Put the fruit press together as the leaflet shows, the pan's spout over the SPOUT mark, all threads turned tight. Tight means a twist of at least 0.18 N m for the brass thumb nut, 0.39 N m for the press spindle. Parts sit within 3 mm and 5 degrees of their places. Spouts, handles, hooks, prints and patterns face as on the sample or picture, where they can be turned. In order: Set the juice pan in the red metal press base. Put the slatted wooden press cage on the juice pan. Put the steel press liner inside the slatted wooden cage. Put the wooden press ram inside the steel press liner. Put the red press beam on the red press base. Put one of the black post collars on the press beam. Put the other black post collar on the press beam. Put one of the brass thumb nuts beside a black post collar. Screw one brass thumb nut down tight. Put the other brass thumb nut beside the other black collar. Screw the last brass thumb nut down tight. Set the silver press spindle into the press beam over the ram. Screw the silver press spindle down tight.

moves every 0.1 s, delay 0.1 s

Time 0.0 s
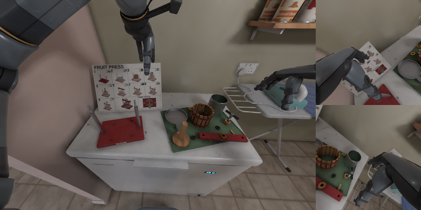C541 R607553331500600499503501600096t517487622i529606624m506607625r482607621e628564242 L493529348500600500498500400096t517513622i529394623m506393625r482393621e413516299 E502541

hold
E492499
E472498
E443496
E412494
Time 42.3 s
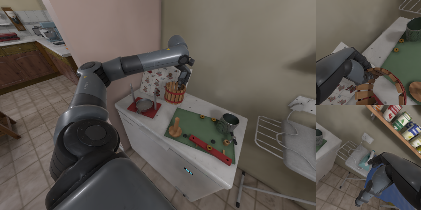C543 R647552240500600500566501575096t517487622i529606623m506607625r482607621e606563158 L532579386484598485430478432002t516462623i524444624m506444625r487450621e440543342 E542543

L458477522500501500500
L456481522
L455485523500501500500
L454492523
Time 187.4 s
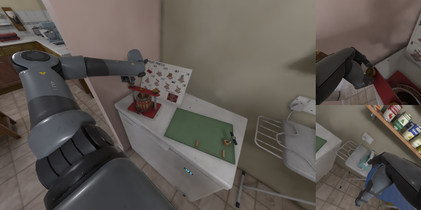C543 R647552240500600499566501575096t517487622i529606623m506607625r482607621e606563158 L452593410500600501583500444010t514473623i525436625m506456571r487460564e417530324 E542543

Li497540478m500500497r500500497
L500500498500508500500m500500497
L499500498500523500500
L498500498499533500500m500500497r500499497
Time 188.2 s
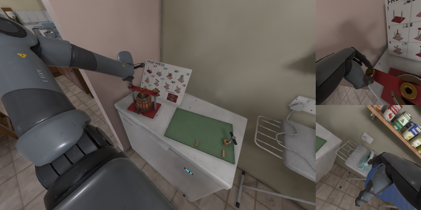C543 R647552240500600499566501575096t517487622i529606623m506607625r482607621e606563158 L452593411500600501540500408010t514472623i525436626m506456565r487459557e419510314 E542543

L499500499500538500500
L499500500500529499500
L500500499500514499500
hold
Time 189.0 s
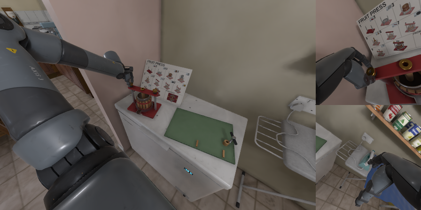C543 R647552240500600499566501575096t517487622i529606623m506607625r482607621e606563158 L452593411501600500488501401011t518473623i525435626m506455563r487458557e419506310 E542543

hold
Lt503467487i497537480r500499500
Lt501484496i498518494
Lt500501500i500499500r500501500
Lr500501500
Lt500501500i500499500
Lt500502500i500499500
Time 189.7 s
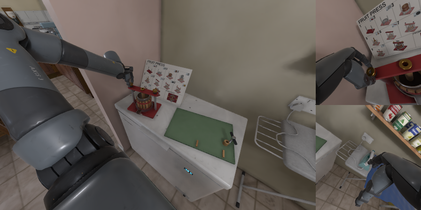C543 R647552240500600500566501575096t517487622i529606623m506607625r482607621e606563158 L452593411501600500488500401015t518475624i525432626m506455563r487458557e419506310 E542543

Lt500504500i500498500
Lt500508500i501492499m500501505r500501504
L500500500t499507500i501491499m500502507r500501505
Li501494499m500501509r500501505
Li500499500r500500506
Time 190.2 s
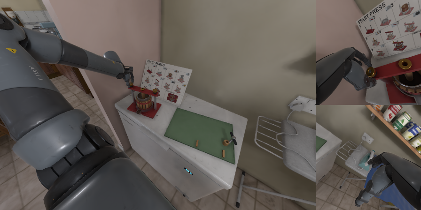C543 R647552240500600500566501575096t517487622i529606623m506607625r482607621e606563158 L452593411501600500488500401024t518481624i526426625m506456567r487459560e419506310 E542543

Li500501500m500499505r500501505
hold
Lr500500502
hold
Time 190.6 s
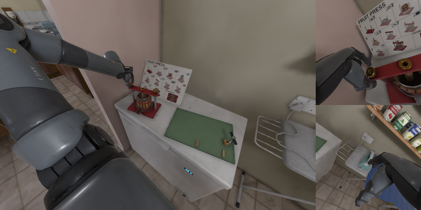C543 R647552240500600500566501575096t517487622i529606623m506607625r482607621e606563158 L452593411501600500488500401027t517483624i526424625m506456574r487460566e419506310 E542543

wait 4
L500499499
hold
hold
hold
L500493500
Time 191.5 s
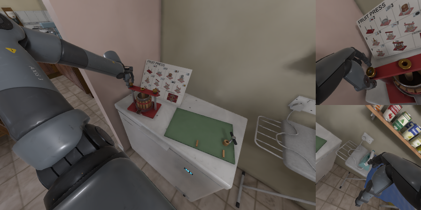C543 R647552240500600500566501575096t517487622i529606623m506607625r482607621e606563158 L452593411501600500488500401027t517483624i526424625m506456575r487460567e419506310 E542543

L500486500
L500484500
L500487499
L500493500
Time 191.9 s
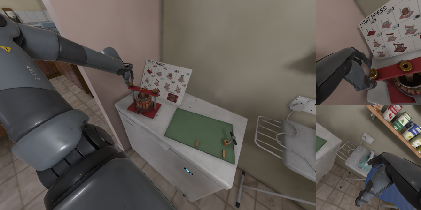C543 R647552240500600500566501575096t517487622i529606623m506607625r482607621e606563158 L452588411501600500488500401027t517483624i526424625m506456575r487460567e419505308 E542543

hold
hold
hold
hold
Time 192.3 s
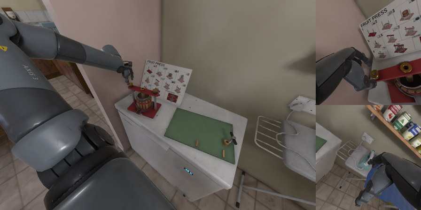C543 R647552240500600500566501575096t517487622i529606623m506607625r482607621e606563158 L452587411501600500488500401027t517483624i526424625m506456575r487460567e419504308 E542543

Lt499503501i500496501m500500505
Lt499512501i501486501m500495522
Lt500522500i502476500m500471543
Lt500525498i502476498m500448543
Lt501519497m500447527
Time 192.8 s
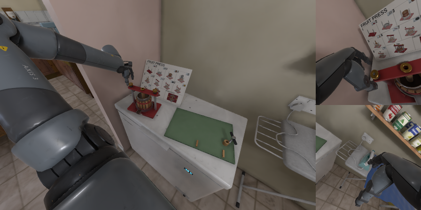C543 R647552240500600500566501575096t517487622i529606623m506607625r482607621e606563158 L452587411501600500488500401047t516494625i527411627m506451598r487460567e419504308 E542543

Li501492498m500462508
Lt500504499m500482500
Lm500492499
hold
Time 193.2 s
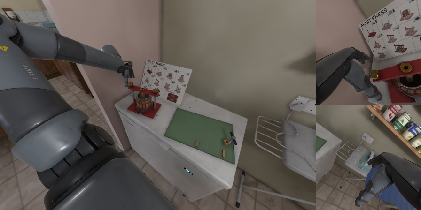C543 R647552240500600500566501575096t517487622i529606623m506607625r482607621e606563158 L452587411501600500488500401096t517512622i529396624m506396625r487460567e419504308 E542543

L500498499t500498501i500503501m500503500
L502490498t500492502i499508501m500509500
L507482496t500488501i499511500m500512500
L521485488500504500500t500487501i499510499m500512500
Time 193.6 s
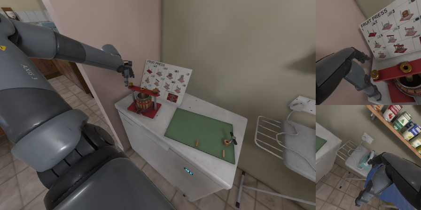C543 R647552240500600499566501575096t517487622i529606623m506607625r482607621e606563158 L452585411501600500488500401096t517511622i528400625m506397625r487460567e419503307 E542543

L534493481500508500500m500512500
L541499477500510500500i499506499m500512500
L544502475500513500500t500496498i499510500m500512500
L544503475500514500500t500491499i499513500m500512500
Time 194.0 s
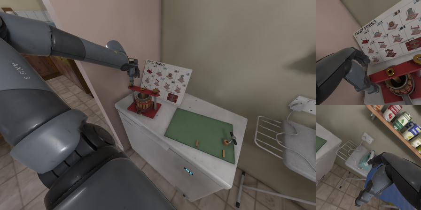C543 R647552240500600500566501575096t517487622i529606623m506607625r482607621e606563159 L465581404501600501478501402070t517497624i527410624m506412625r487460567e420501304 E542543

L544502475500514500500t500489500i499512500m500512500
L544502475499514500500t500488500i500505500m500505500
L545502475499514500500t500489500i500505500m500504500e500506509
L545503475500514499500t500497500i500502500m500502500
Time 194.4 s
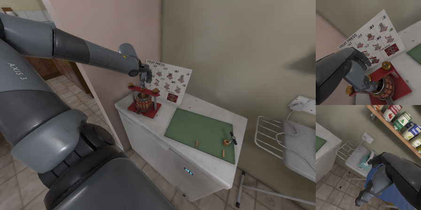C543 R647552240500600500566501575096t517487622i529606623m506607625r482607621e606563159 L485582392500600500457500409045t517487624i526424625m506426625r487460567e419502305 E542543

L544503475500514499500t501486498i499510499m500510498r500500498
L544502475500514500500t500498500i500502500m500501500r500501500
L544504475499514500500t500491499i500504499m500503499r500500499
L545505475499514500500t499503501i500497501m500496501r500500501
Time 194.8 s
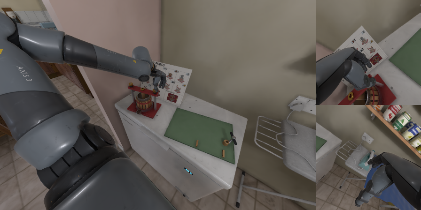C543 R647552240500600500566501575096t517487622i529606623m506607625r482607621e606563159 L505583381500600501439500421028t518476623i526431624m506432624r487460566e419508312 E542543

L544504476500514499500
L543505476500514499500e507574537
L544507476500514499500i500499500e520565533
L545508475500515500500
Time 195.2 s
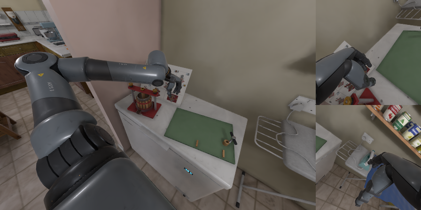C543 R647552240500600500566501575096t517487622i529606623m506607625r482607621e606563158 L525585371500600500424500435033t517478624i526428625m506428624r487460567e419535328 E542543

L545509474500515500500
L545510474500514499500
L543511475500514499500
L542512476500514500500
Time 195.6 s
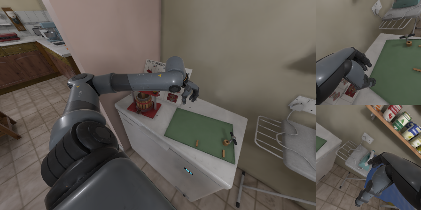C543 R647552240500600500566501575096t517487622i529606623m506607625r482607621e606563159 L545589359500600500412500453034t517478624i526428625m506428625r487460567e433555339 E542543

L542513476500514500500
L543514476500513499500
L543513476500513499500
L542513476500514499500
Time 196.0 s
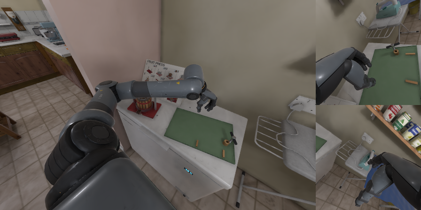C543 R647552240500600499566501575096t517487622i529606623m506607625r482607621e606563158 L564595349500600500404499473034t517478624i526428625m506428625r487460567e452565343 E542543

L542513476500514499500
L542513476500514499500e541506498
L542513476500514499500
L542512477500513499500
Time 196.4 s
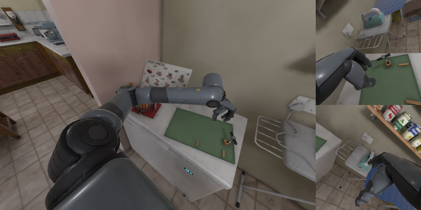C543 R647552240500600499566501575096t517487622i529606623m506607625r482607621e606563158 L583601338500600500400499495034t517478624i526428625m506428625r487460567e470569344 E542543

L540512478500512499500
L533515481500508499500
L525518486500504499500
L514518493
